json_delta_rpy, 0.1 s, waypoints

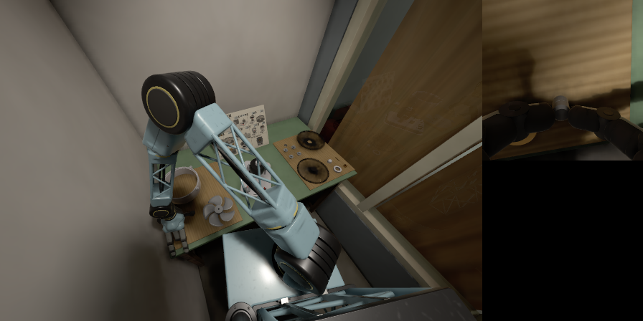R 308 463 811, -7 0 -100, -100 -5 7, 11, tips 0 -19 158, 30 114 165, 0 15 160, -30 115 164. Base. Camera 15 191 1700, 61 -10 -78, -16 -99 0

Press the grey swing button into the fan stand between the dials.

{"arm": {"position": {"x": 0.0, "y": 0.0, "z": 6.0}, "grip": 0.00, "thumb": {"thumb_x": 0.0, "thumb_y": 5.3, "thumb_z": -2.6}, "index": {"index_x": 0.0, "index_y": -9.9, "index_z": 6.3}, "middle": {"middle_x": 0.0, "middle_y": -9.5, "middle_z": -5.0}, "ring": {"ring_x": 0.0, "ring_y": -10.2, "ring_z": 6.7}}, "base": {"forward": 0.5, "left": 0.0, "turn_left": 0.0}}
